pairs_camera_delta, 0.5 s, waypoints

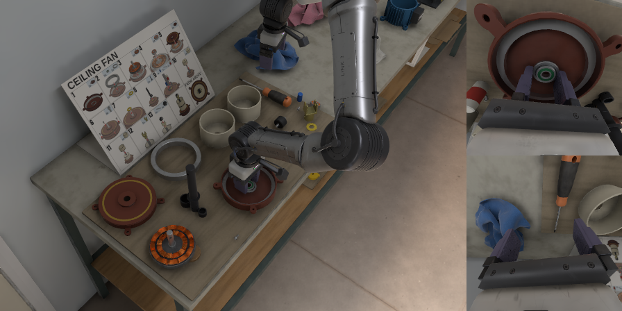R 121 -313 1501, 0 63 78, -42 71 -57, 94. L 37 71 1327, 0 63 78, -62 61 -49, 39. Base. Camera 1105, 0 -63 -78

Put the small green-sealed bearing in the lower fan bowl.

R: position x=+0 y=+0 z=+0 | L: position x=-7 y=-15 z=-16 rotation rx=-0.1 ry=-0.1 rz=-0.1 grip=+1 | base forward=+0 left=+0 turn_left=+0.0
